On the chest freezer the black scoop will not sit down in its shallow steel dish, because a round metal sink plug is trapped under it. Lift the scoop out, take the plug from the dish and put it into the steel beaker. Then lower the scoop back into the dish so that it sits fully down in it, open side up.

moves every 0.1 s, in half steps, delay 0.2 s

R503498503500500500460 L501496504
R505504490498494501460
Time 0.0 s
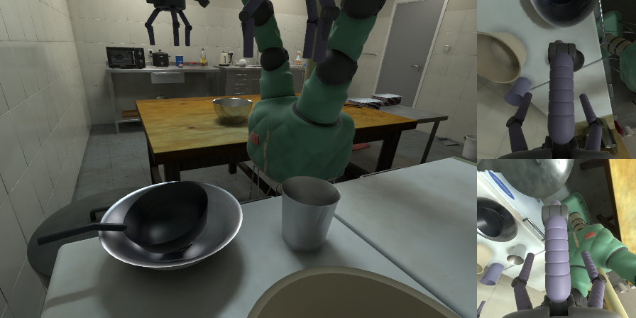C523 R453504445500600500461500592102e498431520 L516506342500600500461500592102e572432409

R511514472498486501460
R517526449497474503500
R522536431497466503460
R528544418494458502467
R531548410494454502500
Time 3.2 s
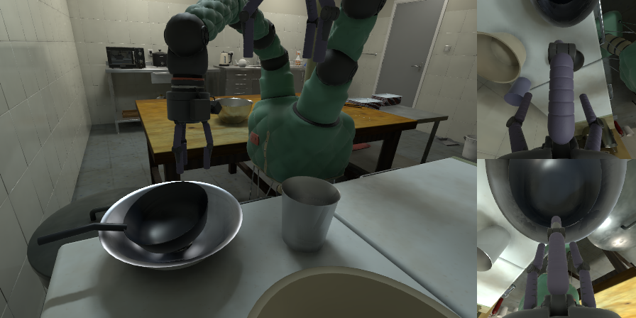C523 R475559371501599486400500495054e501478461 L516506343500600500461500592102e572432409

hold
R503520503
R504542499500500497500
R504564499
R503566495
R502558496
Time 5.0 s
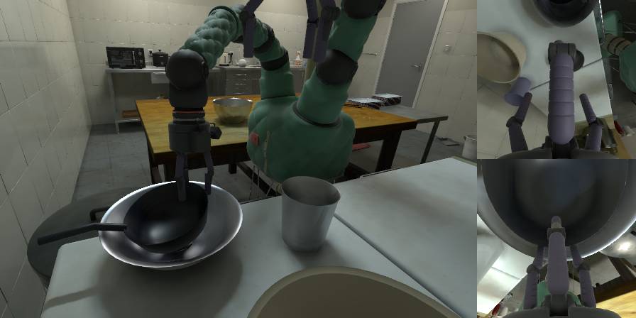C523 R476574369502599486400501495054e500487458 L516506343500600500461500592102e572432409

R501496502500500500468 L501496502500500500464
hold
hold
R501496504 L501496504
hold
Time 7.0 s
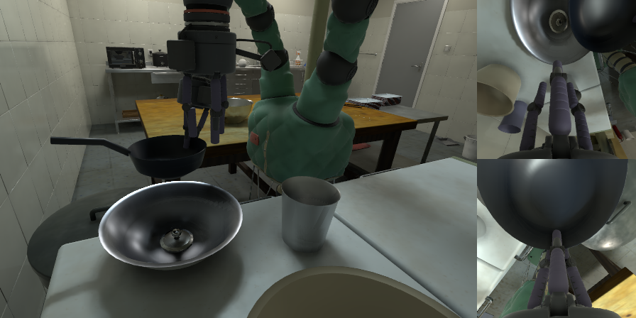C523 R470557397486595473401485496007e498452485 L485537351501600501461500592042e551443399

R489498583 L445622516
R493496559e486480530 L459624511
R497498534e490488513 L472622508
L485608505
L495590504
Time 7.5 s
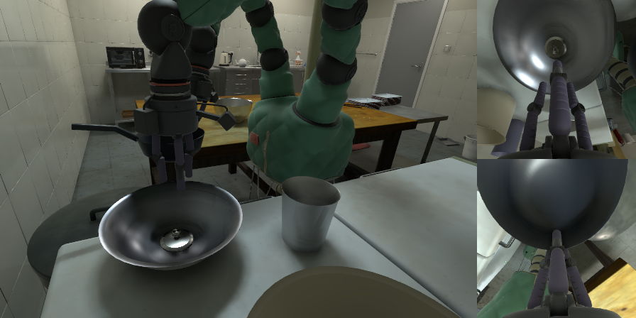C523 R467557417487595473401485496007e495445499 L471561354501600501461500592042e537457394

L501562502
L503532503
L501510502
R500496503
hold
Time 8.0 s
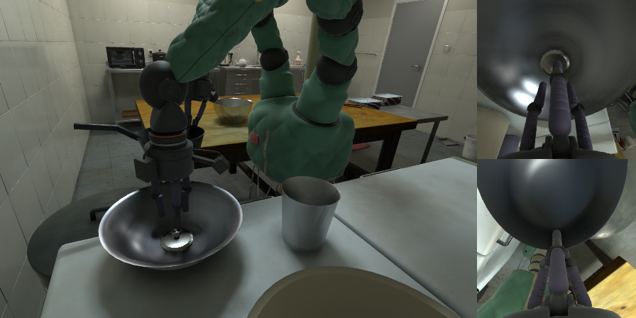C523 R467557418486596474401485496007e495444500 L469580355500600501461500592042e531466390

hold
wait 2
L503494503
L502492506
hold
hold
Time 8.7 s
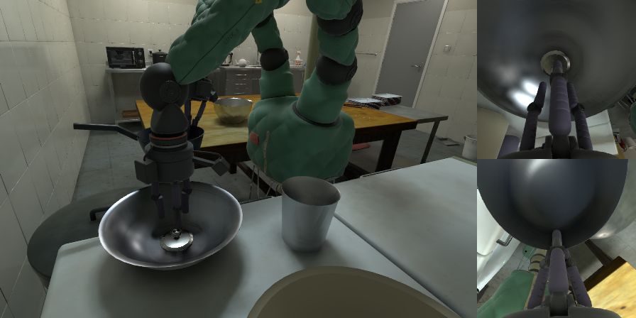C523 R467557418487596474401485496007e494444500 L469580355500600500461500592042e531466390

hold
L500514500
L500532497
L502548499
L500550500
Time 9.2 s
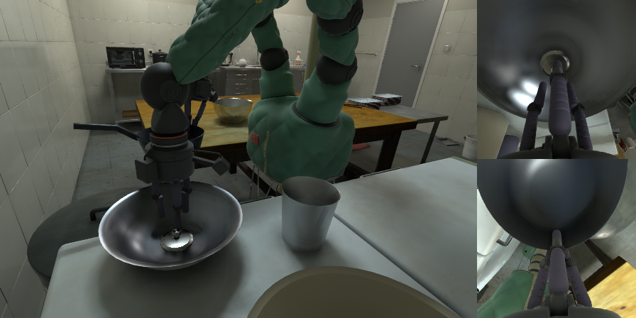C523 R467557418487596474401485496007e494444500 L469580355500600500461500592042e531466390

L501544502
L501534502
L503520503
hold
hold
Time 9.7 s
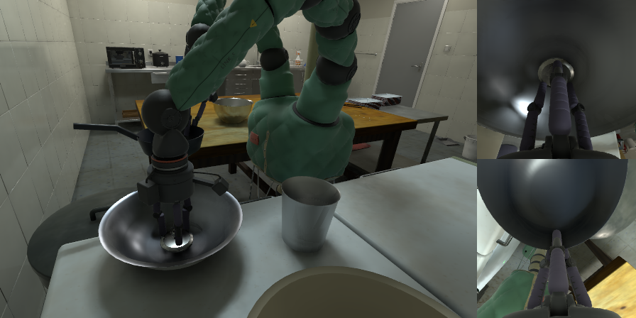C523 R467557418487596474401485496007e494444500 L469590354500600500461500592042e528473388

hold
hold
L500496503499500498460
L500496503499500498460
L500496503500500500460
L501496502500500500460
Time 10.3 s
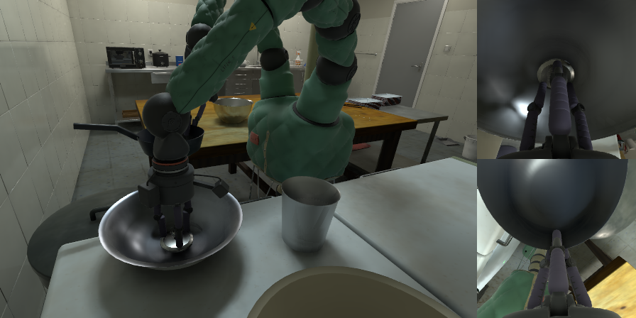C523 R467557418487596474401485496007e494444500 L469591355500600500461500592042e528473388

hold
hold
L503482503
L503458503
L500424503
